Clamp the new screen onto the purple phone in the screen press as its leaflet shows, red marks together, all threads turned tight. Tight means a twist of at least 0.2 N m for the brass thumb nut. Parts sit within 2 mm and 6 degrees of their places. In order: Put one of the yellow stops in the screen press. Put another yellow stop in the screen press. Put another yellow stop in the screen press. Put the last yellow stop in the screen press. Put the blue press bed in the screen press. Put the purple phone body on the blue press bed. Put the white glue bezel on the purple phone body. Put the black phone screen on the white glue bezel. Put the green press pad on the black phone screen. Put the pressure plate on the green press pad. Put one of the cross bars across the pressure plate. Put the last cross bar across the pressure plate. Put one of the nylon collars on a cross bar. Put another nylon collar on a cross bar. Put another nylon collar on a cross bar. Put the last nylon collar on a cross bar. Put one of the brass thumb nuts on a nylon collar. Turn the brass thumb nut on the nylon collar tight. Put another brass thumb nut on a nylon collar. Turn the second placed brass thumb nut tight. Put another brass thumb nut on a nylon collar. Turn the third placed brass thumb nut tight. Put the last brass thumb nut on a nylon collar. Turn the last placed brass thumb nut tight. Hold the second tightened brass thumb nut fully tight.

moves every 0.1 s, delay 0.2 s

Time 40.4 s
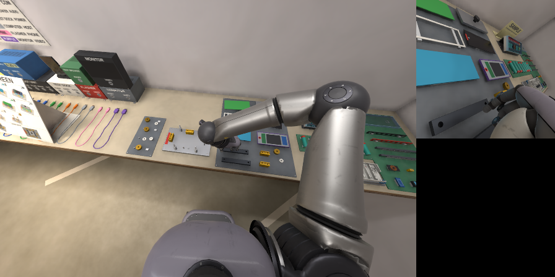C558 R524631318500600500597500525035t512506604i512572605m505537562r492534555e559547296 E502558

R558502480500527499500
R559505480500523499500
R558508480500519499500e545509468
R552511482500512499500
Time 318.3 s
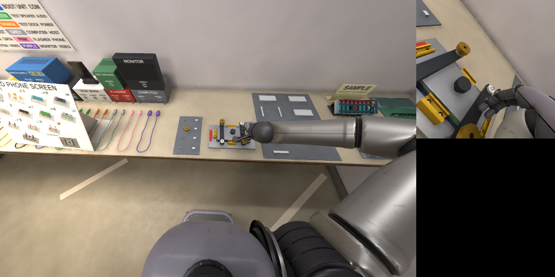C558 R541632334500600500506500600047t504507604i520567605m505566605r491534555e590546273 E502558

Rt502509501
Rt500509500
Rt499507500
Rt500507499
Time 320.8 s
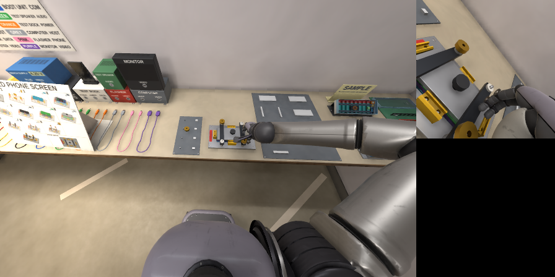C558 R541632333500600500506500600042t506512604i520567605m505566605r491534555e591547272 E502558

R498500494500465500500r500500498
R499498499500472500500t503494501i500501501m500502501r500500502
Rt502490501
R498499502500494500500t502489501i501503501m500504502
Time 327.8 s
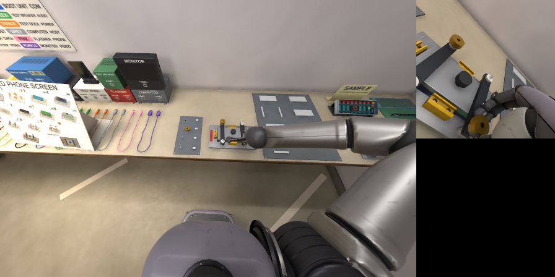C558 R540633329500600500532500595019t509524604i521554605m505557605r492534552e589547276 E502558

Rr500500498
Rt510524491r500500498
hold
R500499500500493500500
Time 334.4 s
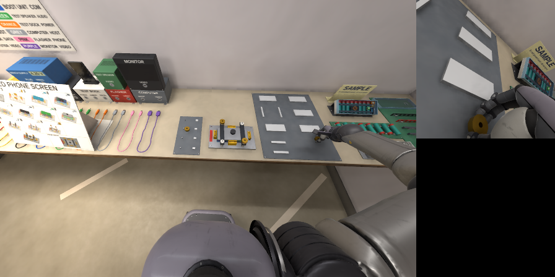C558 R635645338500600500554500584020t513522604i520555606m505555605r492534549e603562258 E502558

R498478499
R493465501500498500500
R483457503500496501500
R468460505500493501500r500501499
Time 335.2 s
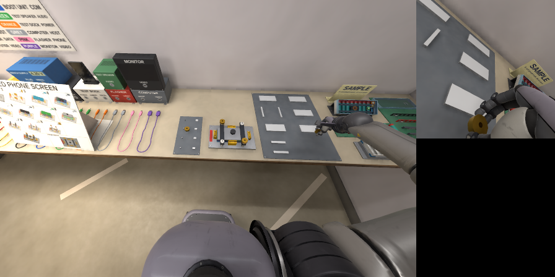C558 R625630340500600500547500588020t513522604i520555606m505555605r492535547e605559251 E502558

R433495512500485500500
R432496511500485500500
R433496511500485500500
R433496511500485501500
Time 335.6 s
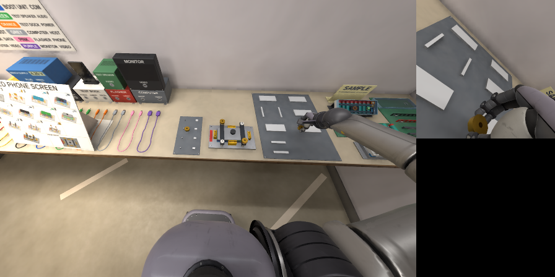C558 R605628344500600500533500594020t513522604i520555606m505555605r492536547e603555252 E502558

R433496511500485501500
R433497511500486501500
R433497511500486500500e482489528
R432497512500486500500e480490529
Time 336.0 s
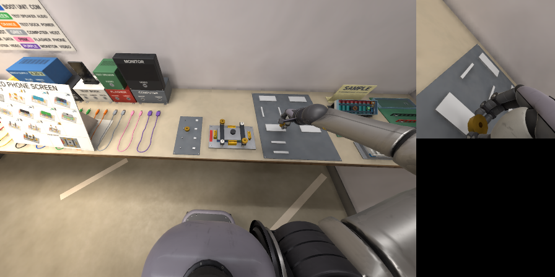C558 R584627348500600500517500599020t513522604i520555606m505555605r492536547e600550259 E502558

R432497512500487500500e477491531
R432497512500487500500e474492533
R432498511500488500500
R438501510500490500500
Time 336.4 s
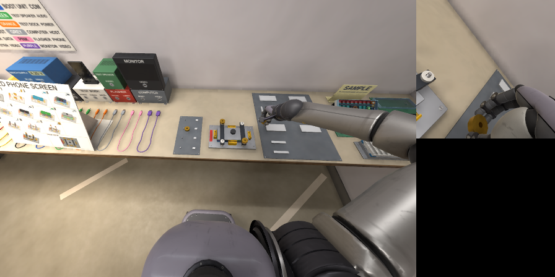C558 R563626352500600500502500600020t513522604i520555606m505555605r492536547e594547269 E502558

R450507508500492501500
R466509505
R481507502
hold
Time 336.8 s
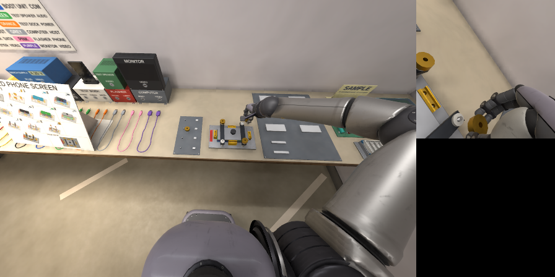C558 R545627356500600500491500600020t513522604i520555606m505555605r492536547e585545279 E502558

hold
hold
hold
R499500499
R500501499
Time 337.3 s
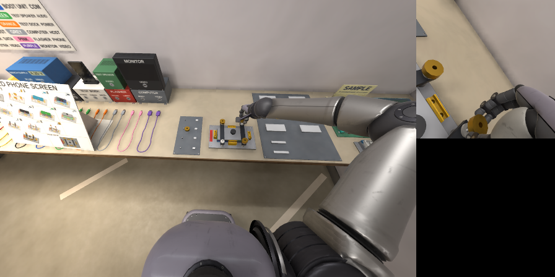C558 R541629356500600500490500600020t513522604i520555606m505555605r492536547e583545282 E502558

R500505499
R499508499
R499507500
hold
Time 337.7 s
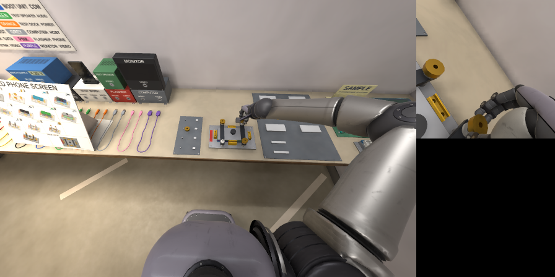C558 R542630356499600500490500600020t513522604i520555606m505555605r492536547e583546282 E502558

hold
R499501499
hold
hold
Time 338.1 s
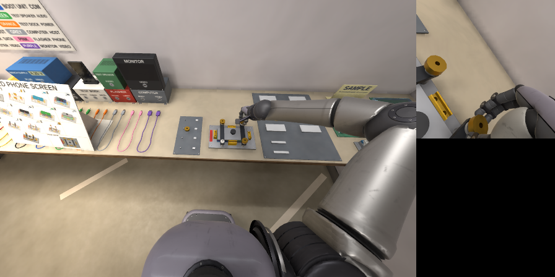C558 R542631356499600500490500600019t512523604i520554606m505555605r492536547e582547282 E502558

R499499499500522499500
R499499499500545499500
R499499499500564499500t502516495i499491497m500492497r500501500e471502523
R499499499501572499500
R499499499501575499500
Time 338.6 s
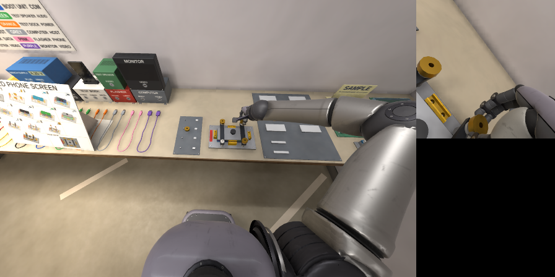C558 R542631356500600499508501600019t512523604i520555606m505555605r492536547e580547284 E502558

R499499499501575499500
R498499499501575499500
R498499498500567499500t501513497i499494498m500494498
R498499498500529499500t500504499i500498499m500498499
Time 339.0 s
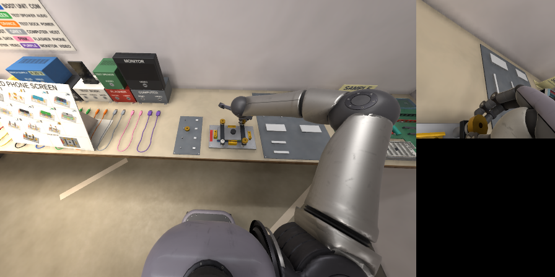C558 R542631357500600500577500564019t512522604i521554605m505555605r492536547e568548293 E502558

R498499498500485500500t500499500i500501500m500501500
R499499498500449500500t500498500i500502500m500502500e533487483
R499499498500433500500t500497500i500503500m500503500
R498499499500427500500t500496500i500504500m500504500
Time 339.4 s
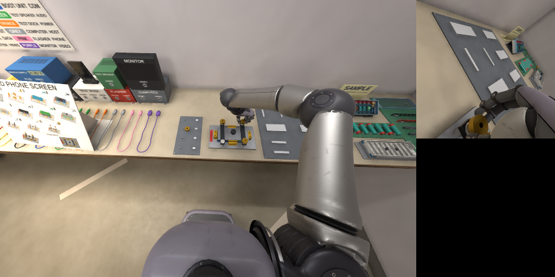C558 R542631356500600500597500525021t512522604i521555605m505556605r492536547e560552297 E502558

R498499499500426500500t500490500i499510500m500509500r500498503
R498499498500425500500t500493500r500499504
R498499499500428500500r500499504
R498497506501447500500r500499505e519500485
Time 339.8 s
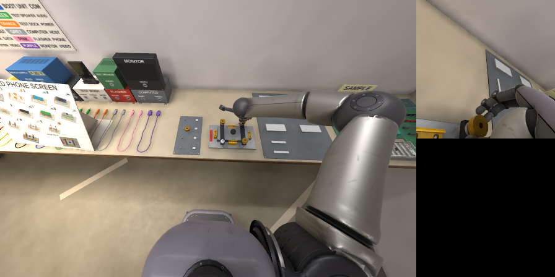C558 R542632357500600500554500584032t512516604i521560605m505561605r492536548e573548290 E502558

R497495514e504501497
R492496515r500499503
R488498513
R487499512t501502500
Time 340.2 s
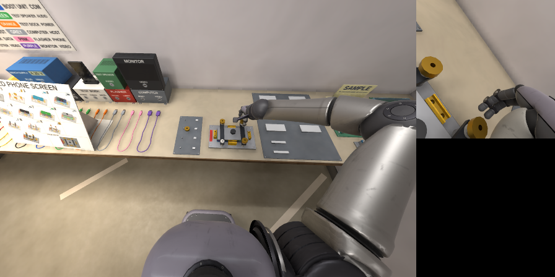C558 R541631358500600500493500600042t512512604i520566605m505566605r492534554e581547284 E502558

R489499514t502505500
R494499516500500500500t502508500
R501499517t500510500
R508499514t498511500
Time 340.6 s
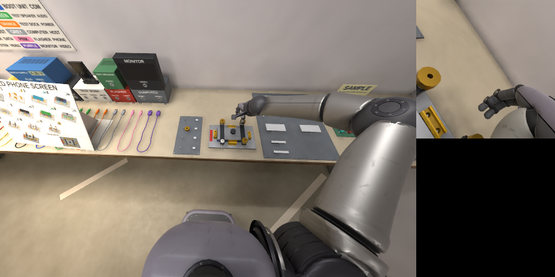C558 R538631362500600500490500599048t513505604i520566605m505566605r492534555e578547287 E502558

R514499510t496510500
R517499504t494508499
R517500497t494502499
R513500490t495498500
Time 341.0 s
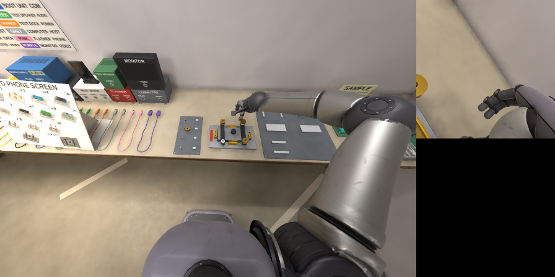C558 R539631366500600500490500599038t517515605i520566605m505566605r492534555e576548288 E502558

R507500485t497496500
R500500483t498494501
R494500483t500491501
R488500486t502488501
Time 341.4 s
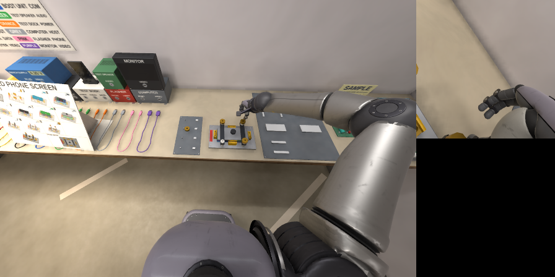C558 R544631365500600500490500599032t510521603i520566605m505566605r492534555e579548286 E502558

R483500491t505488501
R480499498t509490501
R480499505t511495501
R485499512t512501501
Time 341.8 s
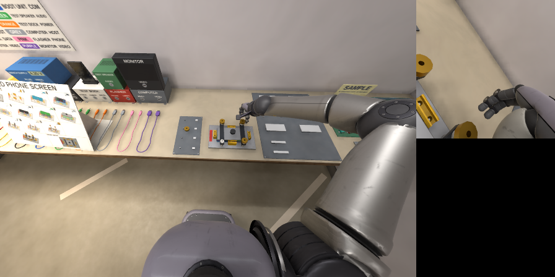C558 R542631361500600500490500599042t504512603i520566605m505566605r492534555e579547285 E502558

R492499516t509506501
R501499516t504507500
R508499513t501507500
R512499508t498506500
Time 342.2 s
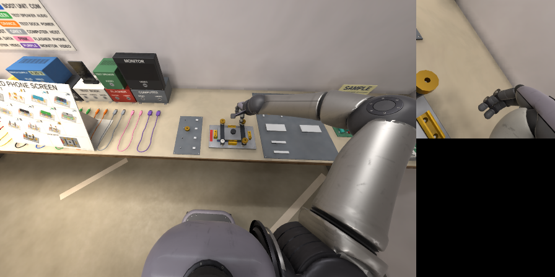C558 R538631364500600500490500599048t517505605i520566605m505566605r492534555e577547288 E502558

R515499503t496505500
R516500496t494504500
R515500490t492500500
R509500484t490497500
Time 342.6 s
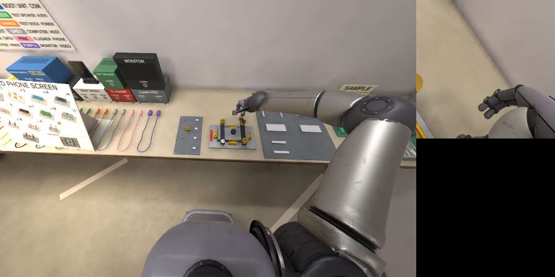C558 R541631367500600500490500599040t522514604i520566605m505566605r492534555e576548288 E502558

R503501481t489492501
R495501481t490487501
R489501484t495482502
R484501490t500480501
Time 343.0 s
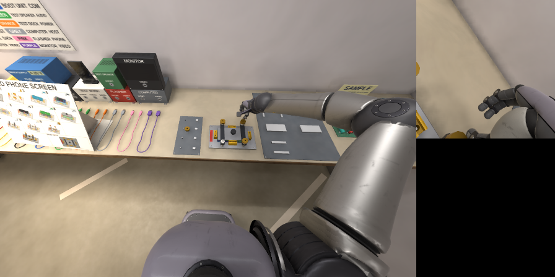C558 R544630364500600500490500600028t513525603i520566605m505566605r492534555e579547285 E502558

R481501496t506483501
R482500505t509491501
R486499511t510498501
R493499515t508503501
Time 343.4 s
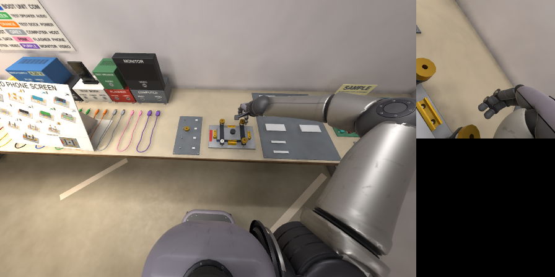C558 R541631361500600500490500599048t503505603i520566605m505566605r492534555e579547286 E502558

R500499515t506507501
R507499513t503510500
R512499510t499513500
R516499504t496514500
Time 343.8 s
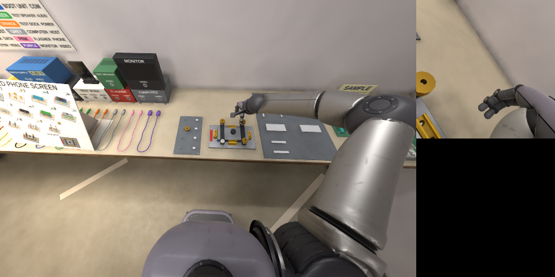C558 R538631365500600500490500599054t516499604i520566605m505566605r492534555e576547288 E502558

R518500498t494512500
R517500491t489509500
R512501485t487502500
R504501482t488496500e513500490
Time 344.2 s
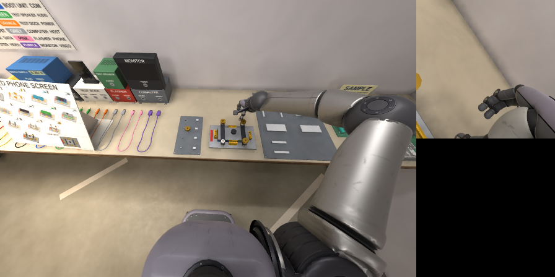C558 R542631367500600500490500600038t523515604i520566605m505566605r492534555e577548288 E502558

R496501481t491491501e509500493
R489501485t495487501
R484500490t500484502
R481500497t505484502
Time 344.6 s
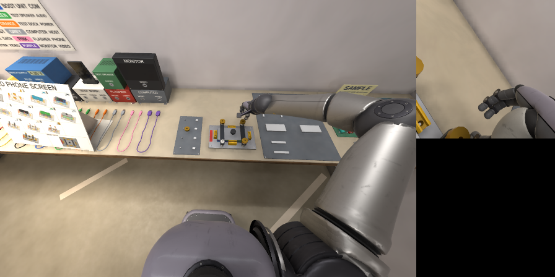C558 R544631363500600500490500600028t508525602i520566605m505566605r492534555e580547285 E502558

R480500503t509487502
R484499510t514494501
R490499515t515502501
R499499516t512508501
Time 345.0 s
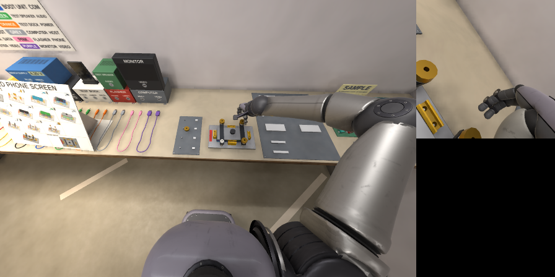C558 R539631362500600500490500599050t501504603i520566605m505566605r492534555e578547286 E502558

R507500515t506510500
R513500509t501510500
R516500502t497508500
R517500496t496506500
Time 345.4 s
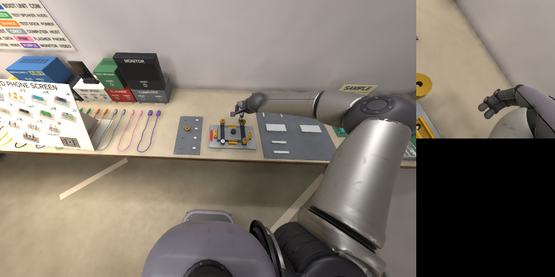C558 R539631366500600500490500599048t519506604i520566605m505566605r492534555e576548288 E502558

R515500490t494503500
R510500485t492498501
R503500481t490493501
R496501481t488488501
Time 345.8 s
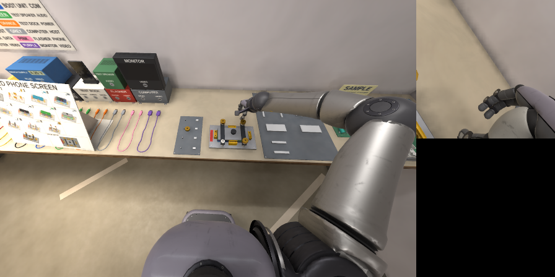C558 R543631366500600500490500600034t523520603i520566605m505566605r492534555e578548287 E502558

R491501483t489482502
R491501486t491476503
Rt497471503
Rt504472502
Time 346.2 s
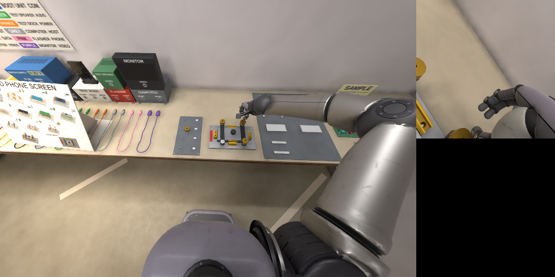C558 R543631362500600500490500600023t509530601i520566605m505566605r492534555e580547284 E502558

Rt509480500
Rt508499500
Rt506509501
Rt503512501
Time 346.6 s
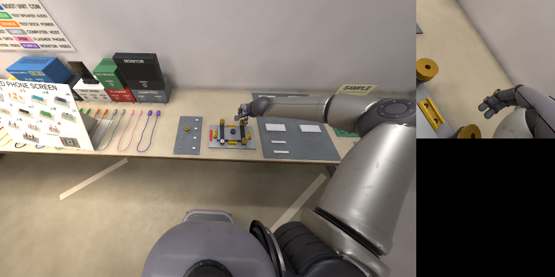C558 R541631361500600500490500599053t507501604i520566605m505566605r492534555e580547285 E502558

hold
Rt501507500
R498499500t501508500
R493499502t501508500
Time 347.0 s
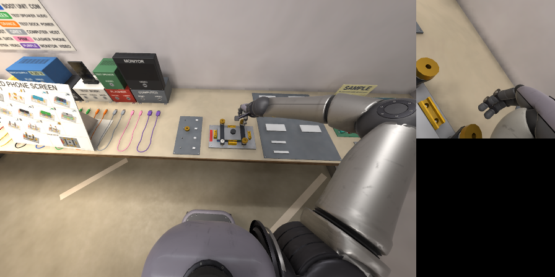C558 R541631360500600500490500599047t512507605i520566605m505566605r492534555e580547285 E502558

R489499504t502509500
R486500509t502510499
R488499513t503511499
R493499517t502513499
R501499518
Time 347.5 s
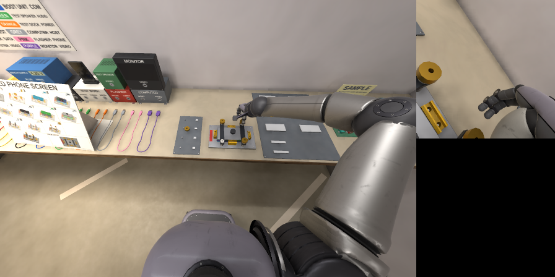C558 R539631361500600500490500599047t512507605i520566605m505566605r492534555e578547287 E502558

R508500515t498510499
R513500509t497504499
R515499502t498497500
R514499496t499493501
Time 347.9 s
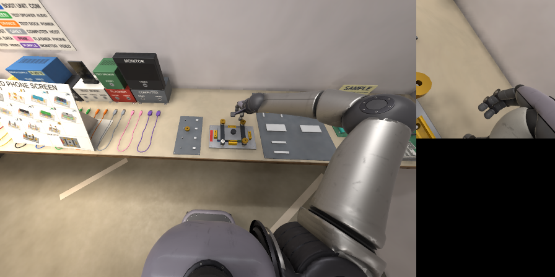C558 R539632366500600500490500599035t515519604i520566605m505566605r492534555e575548289 E502558

R511499490t499492501
R507500485t499491501
R501500482t499489501
R494500481t500486501
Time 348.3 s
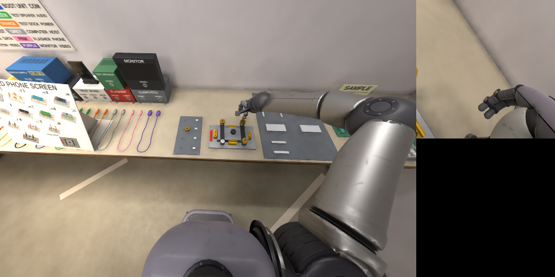C558 R543631366500600500490500599034t514520604i520566605m505566605r492534555e577548287 E502558

R487500484t502484501
R482500490t505486501
R480499499t508492501
R482500506t507498501
